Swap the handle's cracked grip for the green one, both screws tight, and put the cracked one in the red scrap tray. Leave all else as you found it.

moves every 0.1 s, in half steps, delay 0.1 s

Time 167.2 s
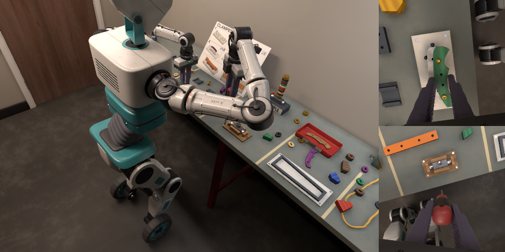C543 R551659466500600500528500404033e559619397 L506707555500600499424499436025e442642595

L507508505
hold
L500502500
hold
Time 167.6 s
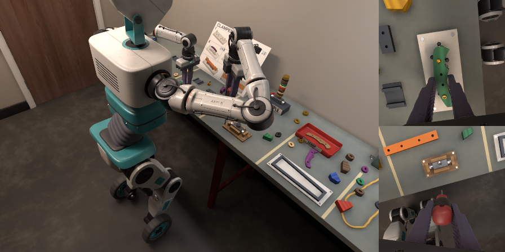C543 R551659466500600500528500404033e559619397 L507708556500600500423500436025e443643595

hold
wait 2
L501502502
L501504502
L500506500
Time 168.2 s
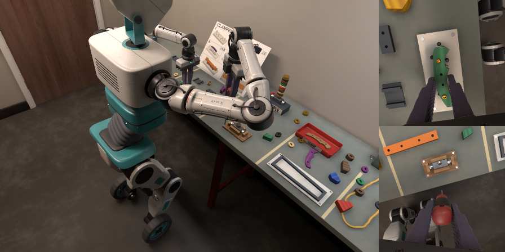C543 R551659466500600500528500404033e559619397 L507709556500600500424500436025e443643595

L500508500
L500508500
L500506500
L500504500
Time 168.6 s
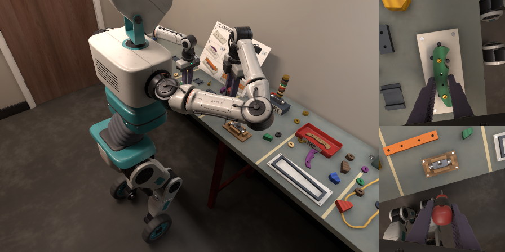C543 R551659466500600500528500404033e559619397 L507710556500600500423500436025e442644595

hold
hold
hold
L500500500500500500519
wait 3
